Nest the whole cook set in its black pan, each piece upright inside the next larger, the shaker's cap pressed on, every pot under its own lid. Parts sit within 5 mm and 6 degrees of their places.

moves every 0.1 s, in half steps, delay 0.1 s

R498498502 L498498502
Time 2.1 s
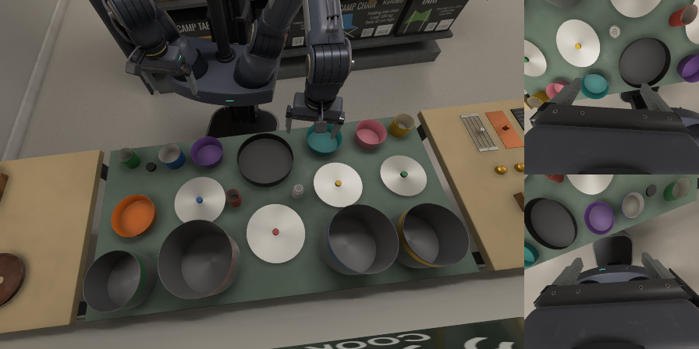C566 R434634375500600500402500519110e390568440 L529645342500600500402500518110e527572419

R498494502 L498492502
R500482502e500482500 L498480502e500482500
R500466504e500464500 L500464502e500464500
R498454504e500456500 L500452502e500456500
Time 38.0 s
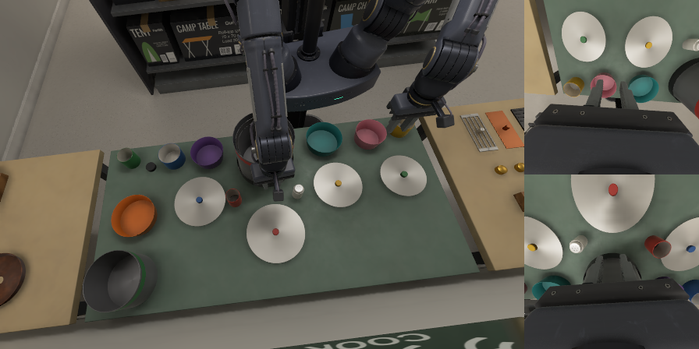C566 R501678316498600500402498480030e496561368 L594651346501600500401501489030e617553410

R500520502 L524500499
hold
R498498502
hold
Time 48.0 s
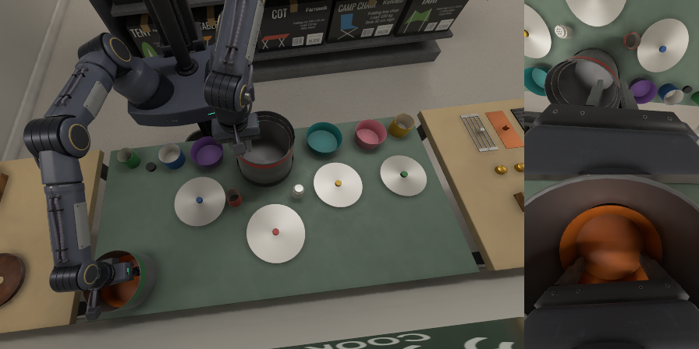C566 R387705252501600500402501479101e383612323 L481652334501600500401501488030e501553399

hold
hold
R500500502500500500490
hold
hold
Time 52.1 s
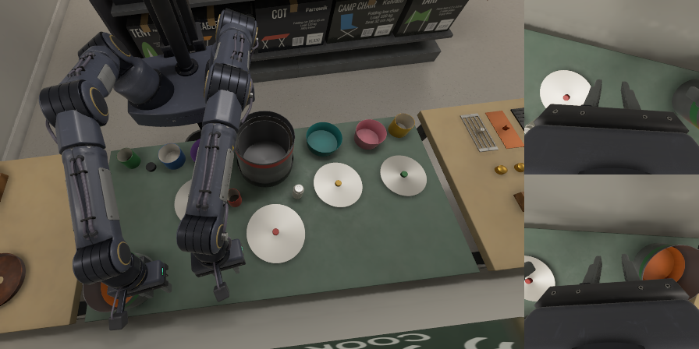C566 R428669243507596474403501476036e402596332 L471669253506597475403500476035e478603346

R496498502 B500496458
R496498502500500500500 B499495446
B499494438
B499494437
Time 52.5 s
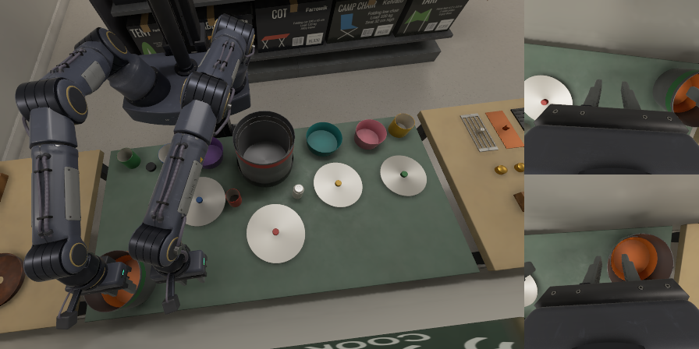C566 R395669244502596474400500492036e384596336 L440669248502597474400500492035e461603338

B500494442
B500496455
B500497468
B499499485
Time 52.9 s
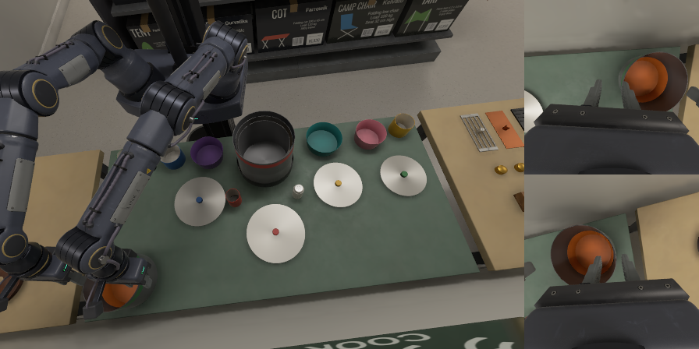C566 R366669250499596474400501506036e369596343 L411669247499597474400500507035e445603334

hold
hold
hold
hold
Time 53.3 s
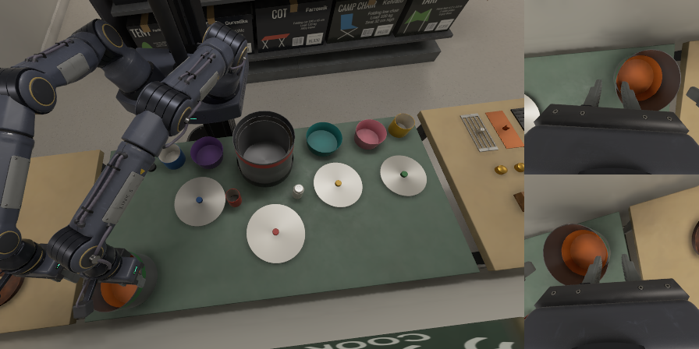C566 R366669251499596474400500507036e368596343 L411669248498597474400500507035e445603334

hold
hold
R500520502 L500520502
R500542502 L500542500
R500552502 L502554500
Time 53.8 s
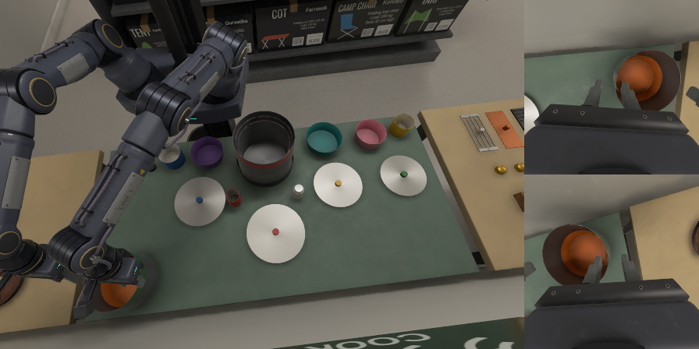C566 R366670250499596473400500507036e368597343 L410670248498597474400500507035e445604334

R500548502 L502550502
R500540502500500500500 L500540504
R500530502 L502528504
R494514502 L508516504
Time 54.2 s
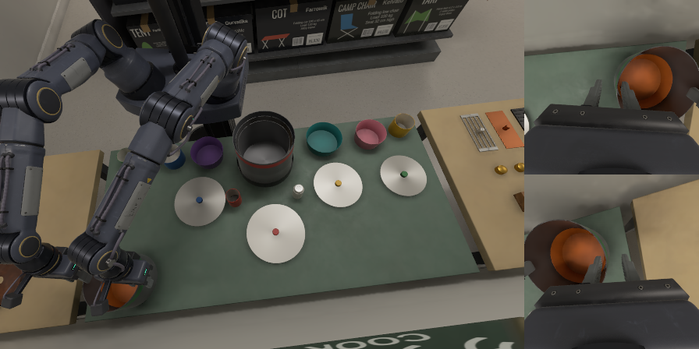C566 R366682250499597474400500507036e368602341 L410681247498597474400500507035e444609332

R488504504 L514504502
R486496504 L514498502
R488496504 L514496502
L514496502
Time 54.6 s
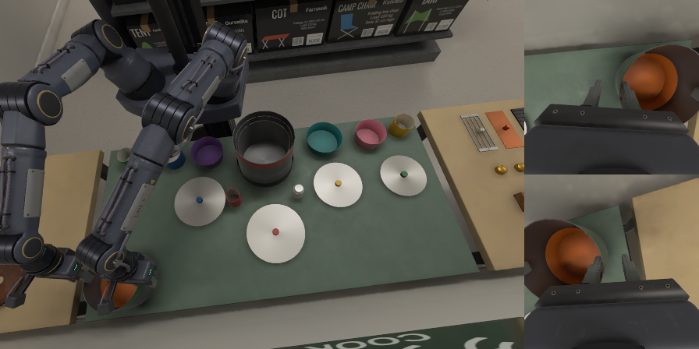C566 R365684250499597474400501506037e367603341 L412684247497597474400499507037e446608332

R488498504
hold
hold
R496480514 L522480511
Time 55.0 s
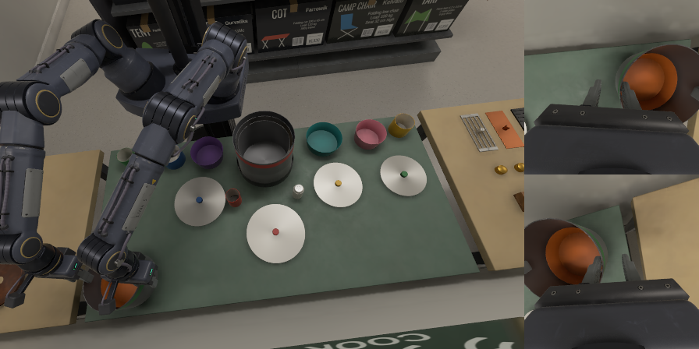C566 R365684250500597474400502506037e367603341 L412684247497597474400499508037e446608332

R511462526 L535462523
R529444543 L555444540
R544442559 L570442556
R556440566 L580440566
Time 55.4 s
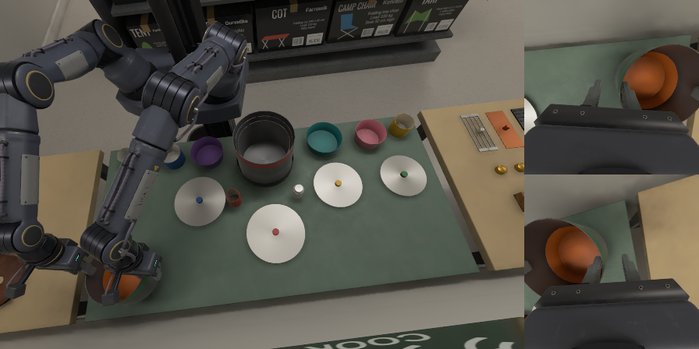C566 R371676257500596474400502506038e370593345 L418676253497597474400499508037e452596335

R558442570 L584444570
R560444572 L586444570
R558448572 L584448570
R560450572 L586450572
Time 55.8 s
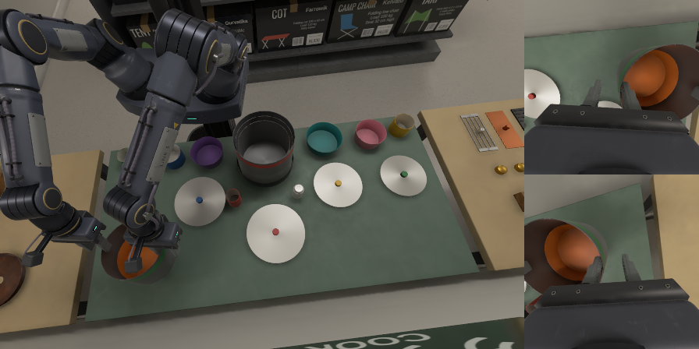C566 R389663273500596474400502506038e379572360 L436663270496596474400499508037e468571349

R560450572 L586450572
R560452572 L586452570
R560452572 L586452572
R560452574 L586452574
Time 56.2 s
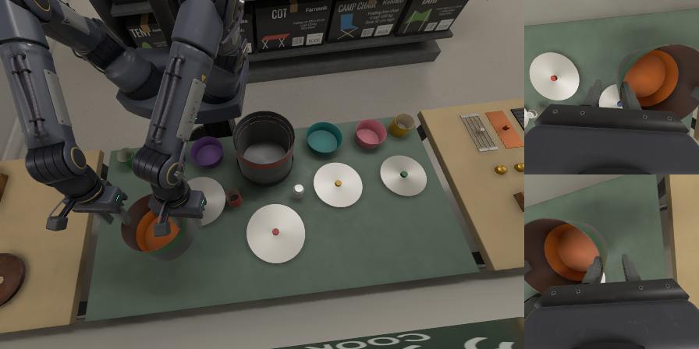C566 R405653288500596474400502506038e385562372 L452653285496596474400499508037e481559365

R560452574 L586452574
R560454572 L584454572
R562456574 L586454572
R560458574 L584456574
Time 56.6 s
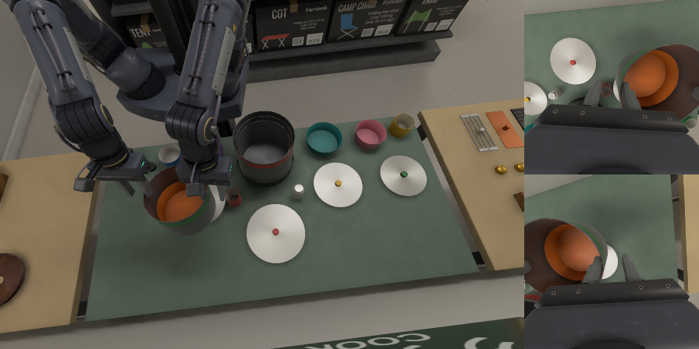C566 R421643304500596474400502506038e391556385 L468643301496596474400498508037e491552384

R560456574e528484555 L584456574
R560458574e528488553 L584458574
R560460572 L584460574
R562462574 L586460576
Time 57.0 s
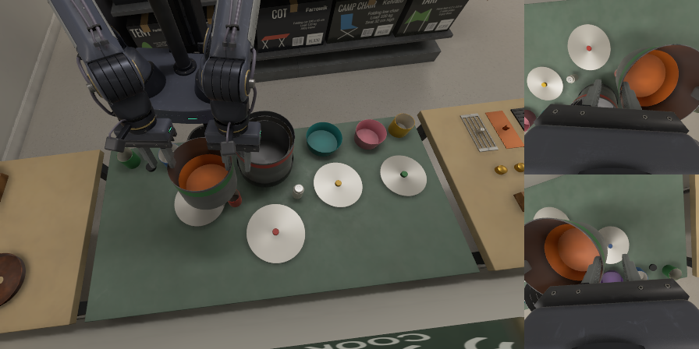C566 R437634320500596474400502506038e396553397 L485634316496596474400498508038e497550404

R562464576 L588462576
R564470578 L590470577
R564480576 L588478578
R562492576 L588490578
